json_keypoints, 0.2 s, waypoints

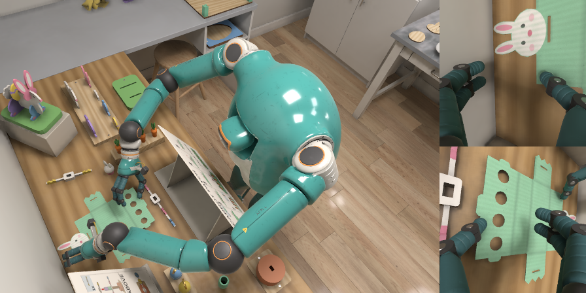R 512 -22 849, 26 61 -75, 76 35 54, 65, tips 0 -44 146, 12 38 146, -12 38 146. L 694 119 841, 52 -23 -82, -85 -14 -51, 74, tips 0 46 145, 12 -45 147, -12 -45 147. Base. Camera 495 543 1899, -28 -51 -81, -92 38 7
{"right": {"points": [481.0, -95.1, 939.1, 479.7, -36.8, 826.0, 544.6, -7.4, 872.3], "thumb": [0.0, -44.3, 145.7], "index": [11.5, 37.7, 146.4], "middle": [-11.5, 37.7, 146.4]}, "left": {"points": [630.6, 146.2, 939.8, 653.5, 112.1, 817.6, 733.7, 124.9, 865.3], "thumb": [0.0, 46.0, 145.4], "index": [11.5, -45.3, 146.7], "middle": [-11.5, -45.3, 146.7]}, "base": [0.0, 0.0, 0.000]}

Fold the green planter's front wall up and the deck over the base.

{"right": {"points": [489.5, -93.1, 962.8, 494.2, -32.1, 853.6, 548.2, -7.7, 892.7], "thumb": [0.0, -39.3, 145.7], "index": [11.5, 38.1, 146.4], "middle": [-11.5, 38.1, 146.4]}, "left": {"points": [629.3, 146.1, 934.2, 648.2, 111.7, 809.6, 736.3, 125.7, 862.0], "thumb": [0.0, 54.9, 145.4], "index": [11.5, -45.6, 146.7], "middle": [-11.5, -45.6, 146.7]}, "base": [-0.1, -0.1, 0.000]}
